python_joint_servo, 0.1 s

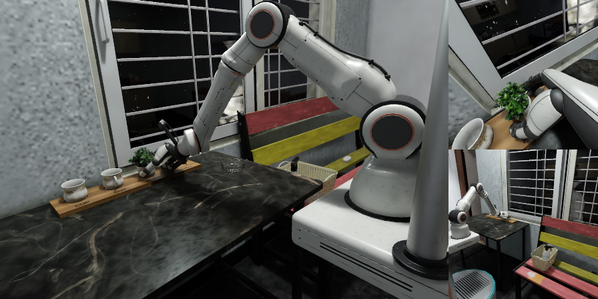R joints -16 45 100 28 -32 61, 832 222 345, 54 60 -60, 75 -66 1, 90, tips 21 11 177, 34 122 178, 9 122 178, -14 57 93, -30 56 84. Torso joints 435. Base. Camera -154 637 716, 74 -60 -29, -64 -76 -6
arm.servo_j([-0.273, 0.782, 1.748, 0.497, -0.566, 1.065])
arm.gripper.move(0.090)
arm.move_thumb(0.021, 0.011, 0.177)
arm.move_index(0.034, 0.122, 0.178)
arm.move_middle(0.009, 0.122, 0.178)
arm.move_ring(-0.014, 0.057, 0.093)
arm.move_little(-0.030, 0.056, 0.084)
torso.move(0.435)
base.move(0.000, 0.000, 0.000)

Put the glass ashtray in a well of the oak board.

arm.servo_j([-0.244, 0.731, 1.826, 0.435, -0.591, 1.123])
arm.move_index(0.033, 0.122, 0.178)
arm.move_little(-0.030, 0.055, 0.084)
